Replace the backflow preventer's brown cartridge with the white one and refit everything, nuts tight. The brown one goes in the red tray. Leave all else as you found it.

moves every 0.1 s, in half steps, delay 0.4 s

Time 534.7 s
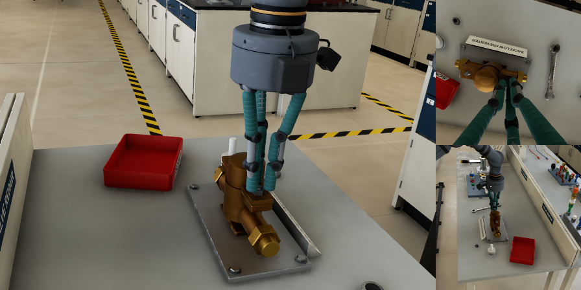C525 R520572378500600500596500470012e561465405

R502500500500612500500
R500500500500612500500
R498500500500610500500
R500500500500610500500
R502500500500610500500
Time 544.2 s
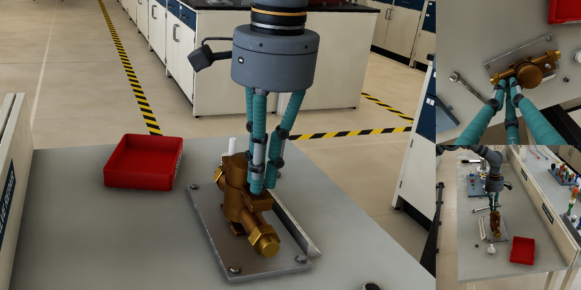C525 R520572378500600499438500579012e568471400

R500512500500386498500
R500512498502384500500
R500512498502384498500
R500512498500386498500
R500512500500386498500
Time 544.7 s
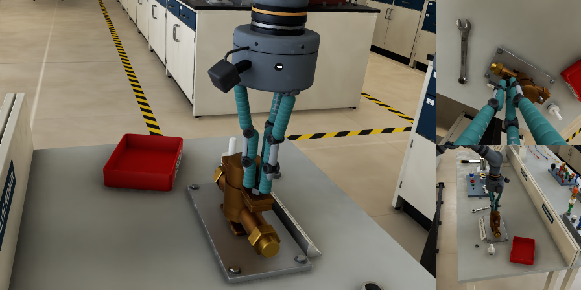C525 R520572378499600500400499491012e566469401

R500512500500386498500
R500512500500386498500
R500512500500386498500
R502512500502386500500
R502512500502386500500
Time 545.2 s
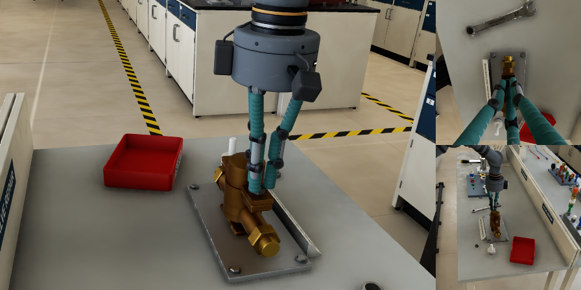C525 R520572378499600500458499409012e564467402

R502512500502386498500
R500512500502386498500
R500512500500386498500
R500512500500386498500
R500512500502386498500
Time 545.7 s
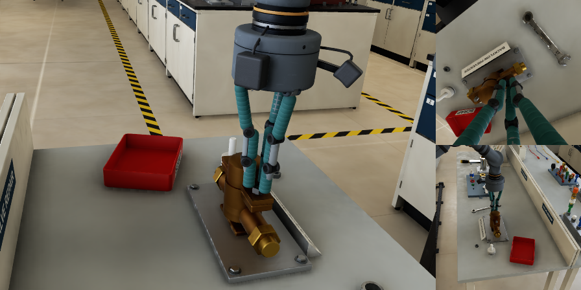C525 R520572378499600500558501418012e562465404

R500514500502386498500
R500514500502386498500e496506498
R500514500500386500500
R500514500502386500500
R500514500502386498500
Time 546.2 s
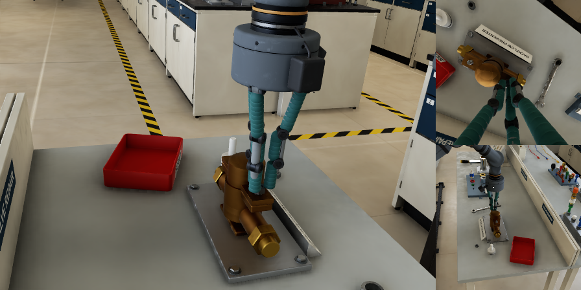C525 R520572378499600499600501499012e561465406

R500514500502386498500
R500514500500384500500
R500514500500392500500
R498514500502432498500
hold
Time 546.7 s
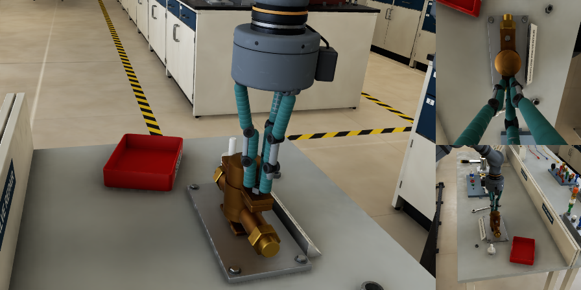C525 R520572378500600500542500591012e560465407

hold
R500514500500498500500
hold
hold
R500506500
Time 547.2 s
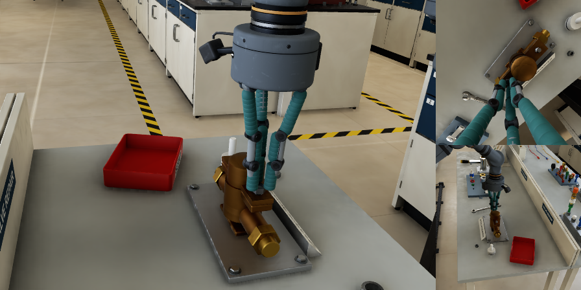C525 R521572378500600500482500598012e559466409

R500498500500508500500
R500498500500546500500
R500498500500588500500
R500498500500608500500
R500500500500612500500
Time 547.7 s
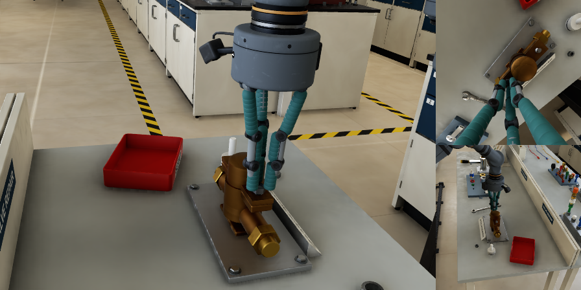C525 R521572378500600500482500598012e559466409

R500500500500612500500
R500500500500612500500
R500500500500612500500
R500500500500612500500
R500500500500612500500
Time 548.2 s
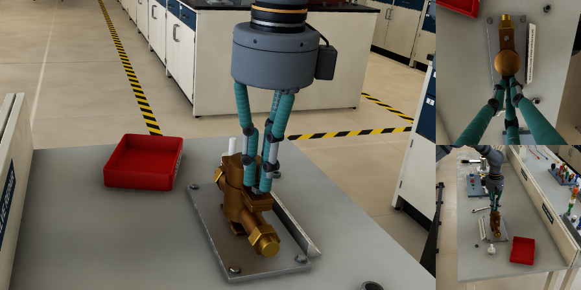C525 R520571378500600500554500584012e560465408

R500500500500612502500
R500500500500612502500
R500500500500612500500e511504488
R500500500500612500500
R502502498500612500500
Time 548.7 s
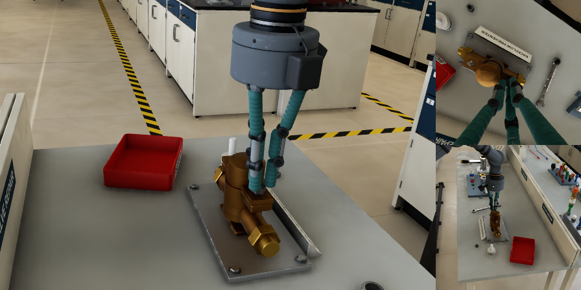C525 R520571378500600500600500496012e561465406

R500502500500612500500
R498500502500612500500
R498500500500612502500
R502500498500612502500
R502500500500612500500
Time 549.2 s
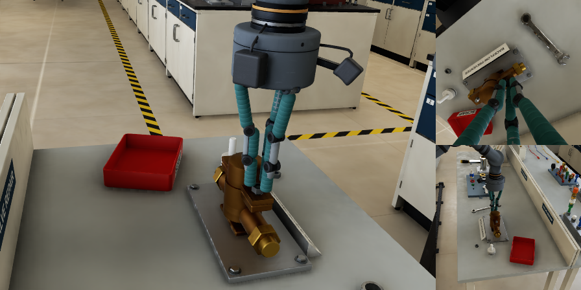C525 R521571378500600500537500407012e563465404

R500500500500612500500
R498500500500612500500
R500500500500612500500
R500500500500612500500
R500500500502612500500
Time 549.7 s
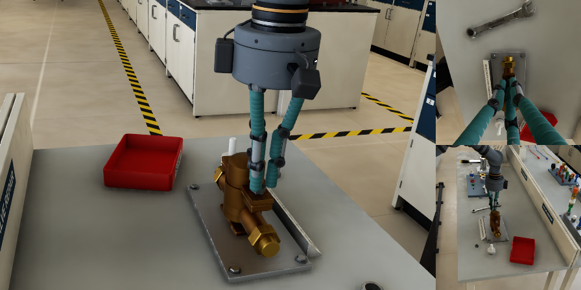C525 R521571378500600500438500421012e565467402

R500500500502612500500
R500502500500612502500
R500502500500612502500
R500500500500604500500
R500500500500564500500
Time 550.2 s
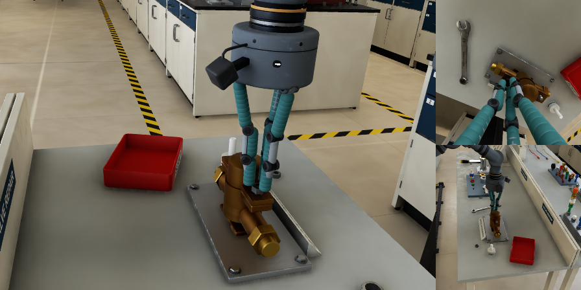C525 R520571378500600500401500514012e566469401

R500500500500524500500
hold
hold
R500506500
R500512500500492500500
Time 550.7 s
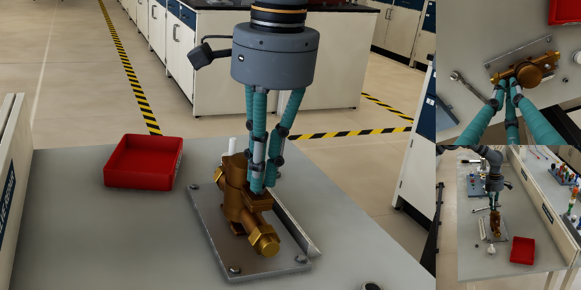C525 R520571378500600499442500581012e568470401

R500512500500456500500
R500512500502416500500e496502498
R500512500502396498500e496500500
R500512500502392498500e494498502
R500512500500392498500e492500502
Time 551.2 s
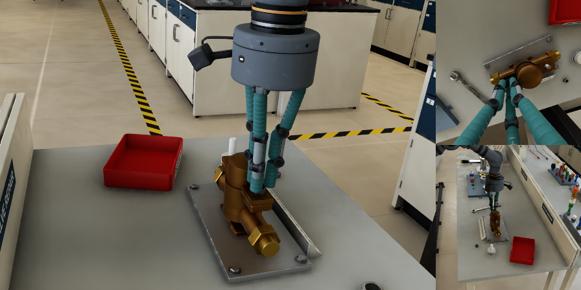C525 R520572378499600499438500578012e568471400

R500512500500392498500
R500512500500394500500
R500512500500392500500
R500512500500392498500
R500512500502392498500
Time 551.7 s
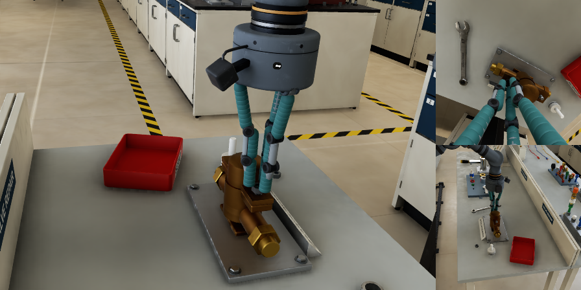C525 R520572378500600500400500495012e567470401

R500512500502392498500
R500512500500392498500
R500512500500392498500
R500512500500394500500
R500512500502392500500
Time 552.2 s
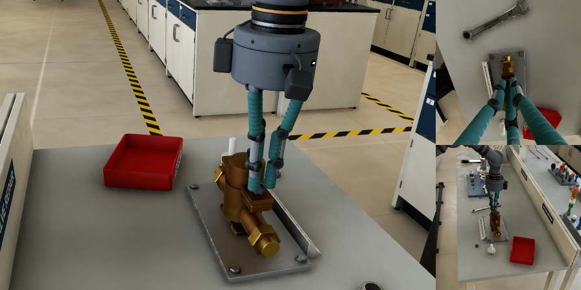C525 R520572378499600500440499420012e565467402

R500512500502392498500
R500512500502392498500
R500512500500392498500
R500512500500392498500
R500512500502394498500
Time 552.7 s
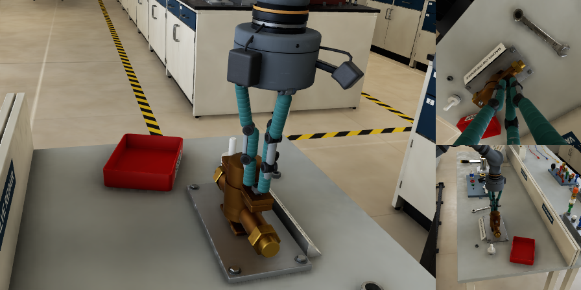C525 R520572378499600500543500410012e563466403

R500512500502394500500
R500514500500392500500
R500514500500392498500
R500514500502392498500
R500514500502392500500
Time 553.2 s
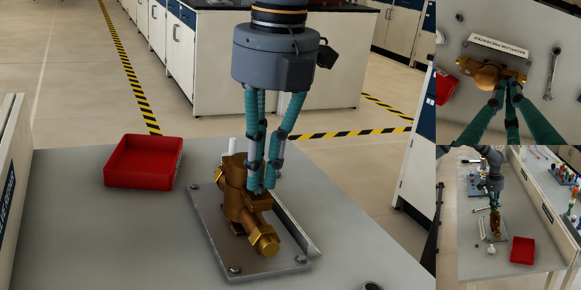C525 R520571378499600500599501485012e561465405

R500514500502400500500
R500514500502436498500
hold
hold
hold
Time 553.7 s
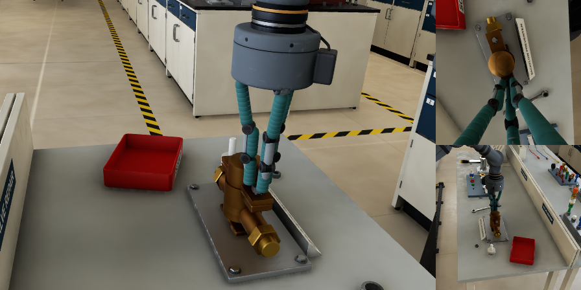C525 R520571378499600499567501574012e560465407

R500506500
R500498500500506500500
R500498500500542500500
R502498502500574500512
R502498500500556500500
R500500500500522500500
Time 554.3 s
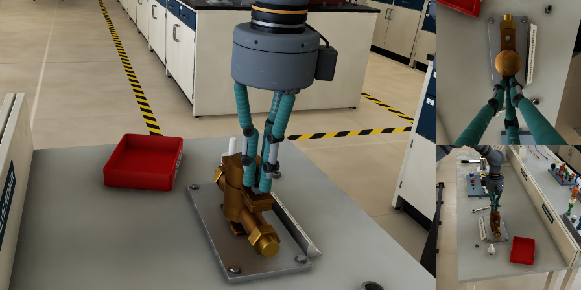C525 R520571378500600500552500585012e560465408

hold
hold
R500504500
R500510500
R500510500
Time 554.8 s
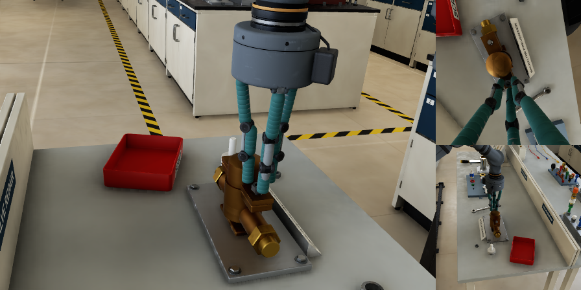C525 R521571378500600500580500560024e560465407

R500508500
hold
hold
R500500500500500500488
hold
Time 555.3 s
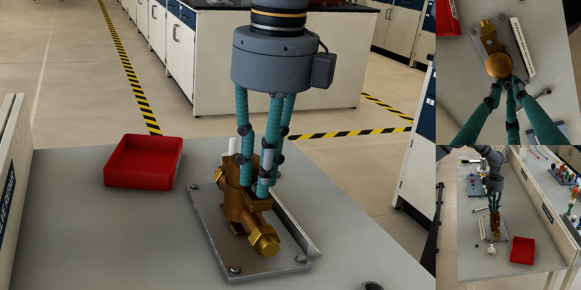C525 R520572378500600500580500560024e560466407

hold
hold
hold
hold
R500500500500500500494
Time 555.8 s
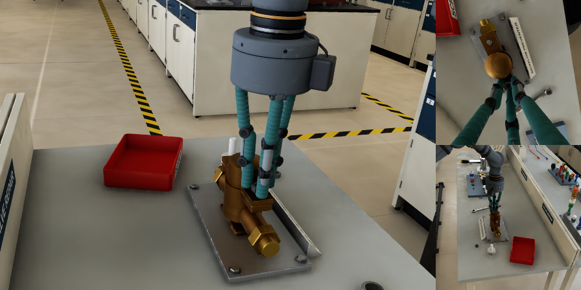C525 R520573378500600500580500560017e560466407

hold
hold
hold
hold
R500488500
R502474500
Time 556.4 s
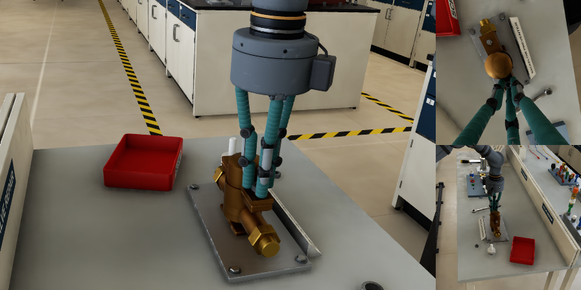C525 R520573378500600500580500560016e560466407

R512458505
R525456513
R553478525e539454512
R576508534
R580538534
R574558534
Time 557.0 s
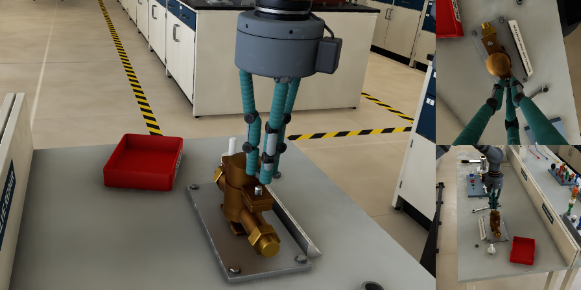C525 R522566378499600500580501560016e562463408

R567570531
R563572529
R555574525
R543574518
R522560511
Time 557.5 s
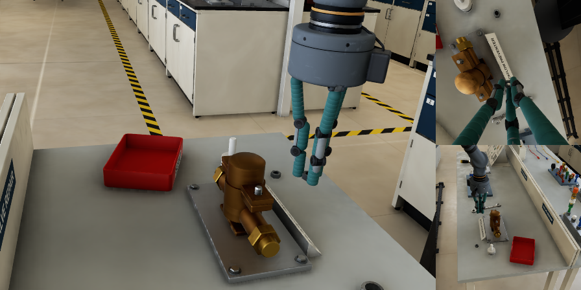C525 R539572386499600500580501560016e570454410

R506544504
R500530500
R500522498
hold
R500504500
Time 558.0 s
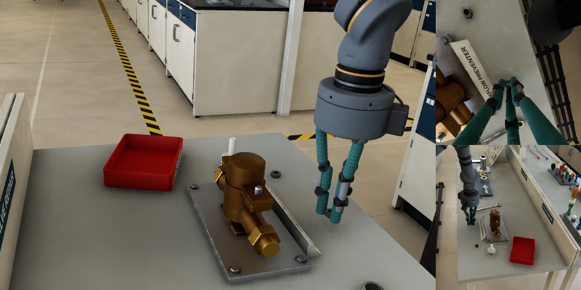C525 R551593392500600501580500560016e566461404

hold
hold
R500500500500500500510
hold
hold
hold
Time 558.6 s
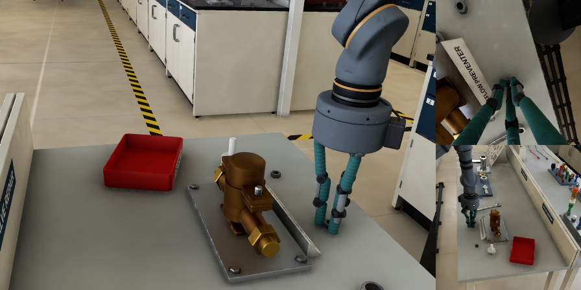C525 R551596392500600500580500560016e563466402

hold
hold
R500472500
R496440500498500502500
R488420499494504508500
R478418499489508514540
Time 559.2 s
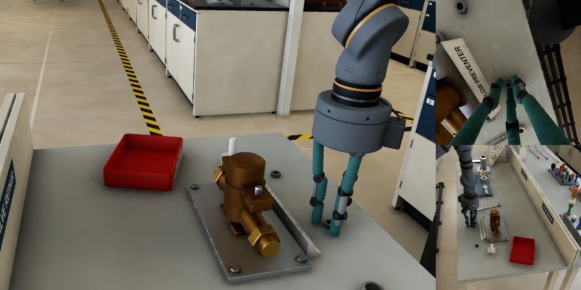C525 R551596392500600500580500560026e563465402

R472428497483510519540
R472440497481510523540
R466438496481512525540
R456434494481516521534
R438440495490520510500
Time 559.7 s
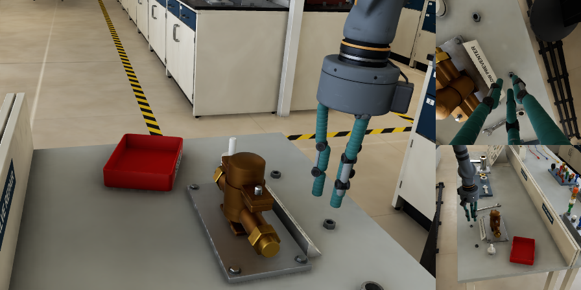C525 R550583392496600497581505558026e571453410

R422454496498520498500
R424478494507518486500
R436500497513514477500
R448510500515512473500
R456514502515510473500
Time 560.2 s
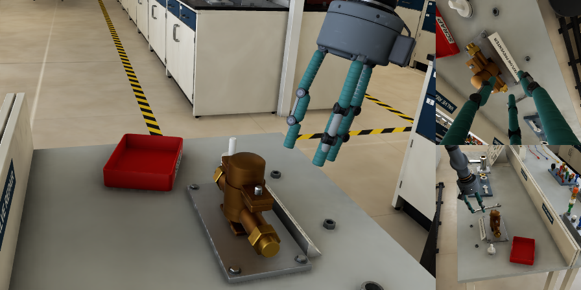C525 R538564391475595482585531543064e581443421

R460510500513510481500
R462506498509508486500
R476502499504506494500
hold
hold
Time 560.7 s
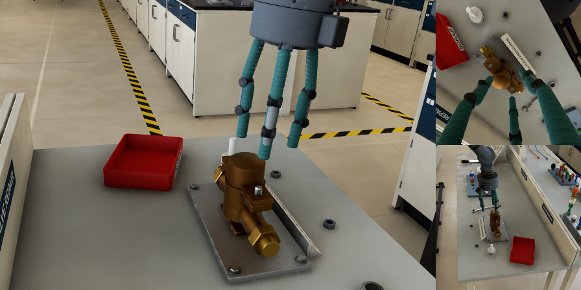C525 R522563390494600496594508534072e566453418

hold
R500500498
hold
R498500498
R498500498
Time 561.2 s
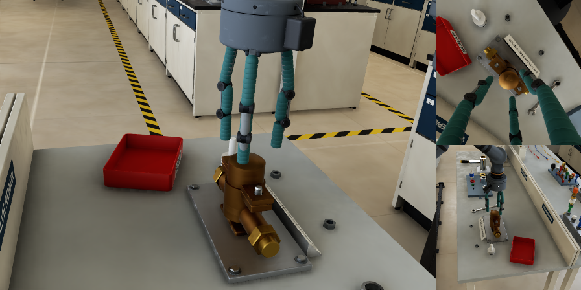C525 R517564390500600500595500530072e560459415

hold
hold
R500526500500500500497
R500548500
R500550500
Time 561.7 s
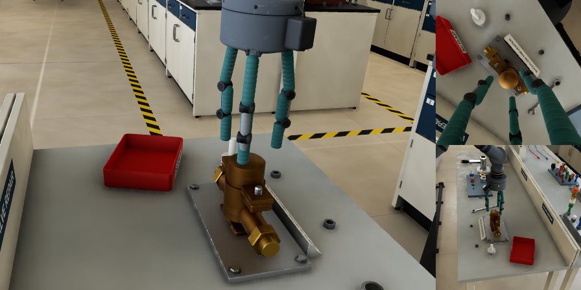C525 R516564390499600500595500530071e560459415

R498534500
R500516500
hold
R500500500
R500500500500500500479
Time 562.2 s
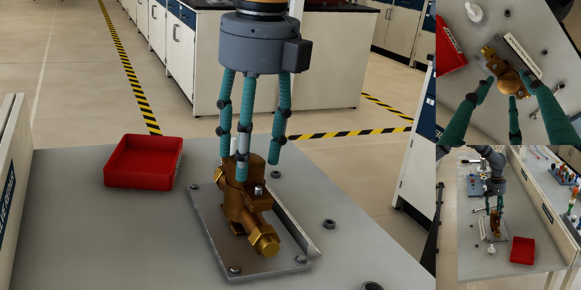C525 R516571390500600500595500530069e558463414

hold
hold
hold
hold
hold
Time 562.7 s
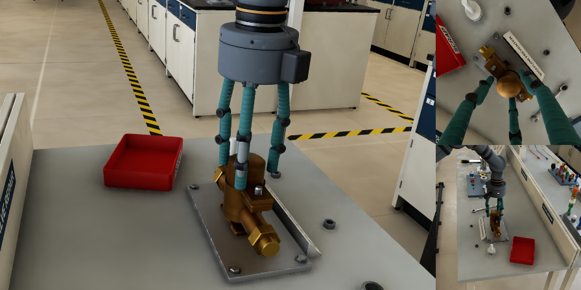C525 R516573390500600500595500530068e557464413

hold
R500500500500500500490
hold
hold
hold
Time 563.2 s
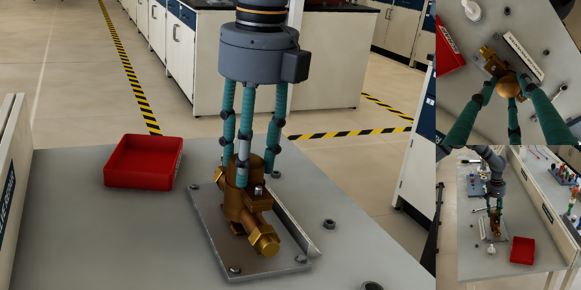C525 R516573390500600500595500530054e557464413

hold
hold
hold
R500500502
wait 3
R502476500
R502452502
R505444516
R508450536
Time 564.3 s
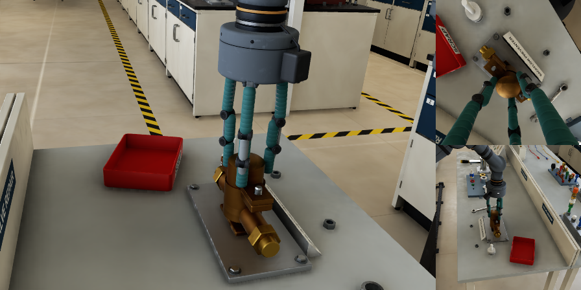C525 R516573390500600500595500530053e557464414

R515472565e520466539
R522492589e516468549
R525504599500500498500e511472555
R525504599
R523510597
